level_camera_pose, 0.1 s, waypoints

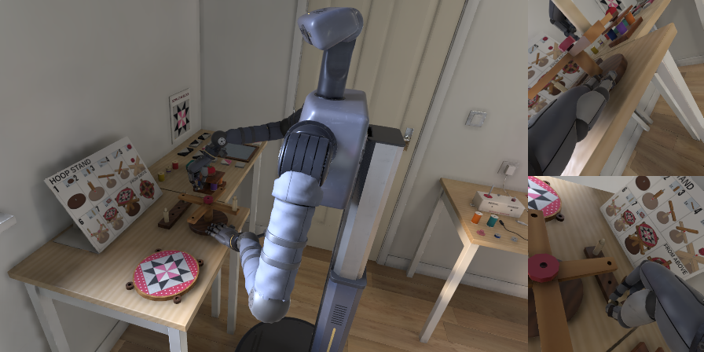R -223 689 1130, 5 100 -8, -91 1 -42, 0, tips 15 36 124, 16 56 126, 6 45 65, -10 41 58, -22 41 52. L -77 825 918, -19 95 26, 54 32 -78, 30, tips 56 -104 74, 27 -143 97, 4 -153 102, -17 -144 98, -40 -124 84. Base. Camera 1650, 4 48 88, 100 -8 0
R444672533505600492409501458000t500500500i500500500m500500500r500500500l500500500 L481706480481595526554532422030t500500500i500500500m500500500r500500500l500500500 B500500500

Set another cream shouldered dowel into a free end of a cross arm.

R446665533516594471410502457000t501507498i501492497l501499501 L481709479484596522556527422016m499512512r500501501l500499499
